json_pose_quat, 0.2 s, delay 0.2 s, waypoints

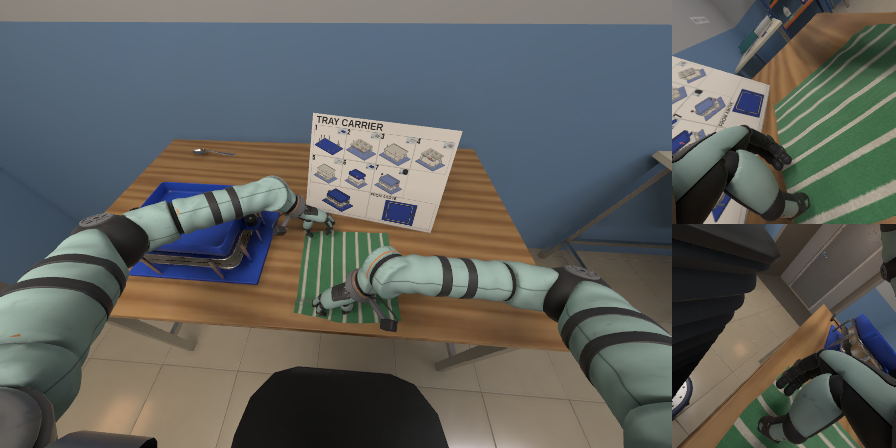R 307 26 42, 0 0 -100, -7 100 0, 35, tips 13 16 104, 18 64 105, 4 65 105. L 532 90 40, 0 0 -100, -31 95 0, 37, tips 13 -16 104, 18 -64 105, 3 -67 105. Base. Head 4 44. Camera 141 6 581, 62 5 -78, 7 -100 -1
{"right": {"position": [0.307, 0.026, 0.042], "rotation": [0.001, -0.035, 0.999, 0.001], "gripper": 0.035, "thumb": [0.013, 0.016, 0.104], "index": [0.018, 0.064, 0.105], "middle": [0.004, 0.065, 0.105]}, "left": {"position": [0.532, 0.090, 0.040], "rotation": [0.001, -0.155, 0.988, -0.002], "gripper": 0.037, "thumb": [0.013, -0.016, 0.104], "index": [0.018, -0.064, 0.105], "middle": [0.003, -0.067, 0.105]}, "base": [0.000, 0.000, 0.000], "head": [0.071, 0.769]}

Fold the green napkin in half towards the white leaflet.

{"right": {"position": [0.330, -0.003, 0.051], "rotation": [0.000, 0.110, 0.994, 0.001], "gripper": 0.038, "thumb": [0.013, 0.014, 0.104], "middle": [0.003, 0.065, 0.105]}, "left": {"position": [0.514, 0.099, 0.050], "rotation": [-0.001, -0.263, 0.965, -0.002], "gripper": 0.038, "thumb": [0.013, -0.014, 0.104], "middle": [0.003, -0.065, 0.105]}, "base": [0.000, -0.001, 0.000], "head": [0.068, 0.769]}
